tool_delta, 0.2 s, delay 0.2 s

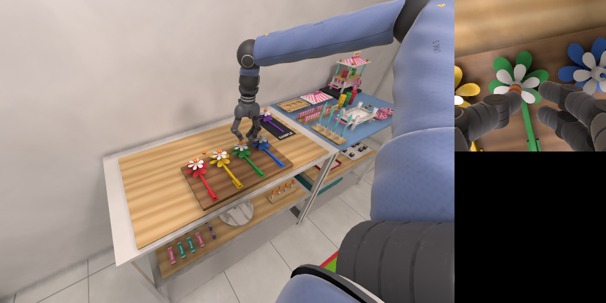R 83 529 707, 0 100 0, 96 0 27, 16, tips 0 -20 176, 15 18 178, -15 19 178. Base. Head -28 41. Camera 660, 0 66 75, 100 0 0

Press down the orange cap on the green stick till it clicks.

R499500512t500500500i500500500m500501500 B500500500
